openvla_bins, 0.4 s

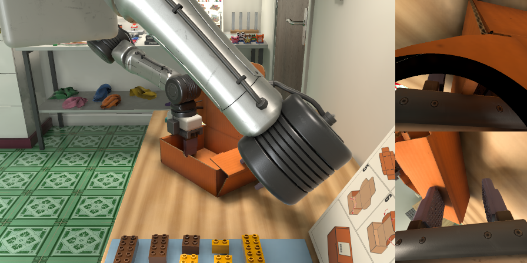R 133 89 929, -41 48 77, 47 84 -28, 56. L -35 46 1150, 2 92 39, 62 29 -73, 36. Base. Camera 510, -1 -92 -39

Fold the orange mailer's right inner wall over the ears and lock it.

104 109 152 87 142 97 103 128 128 128 128 128 128 98 128 128 128
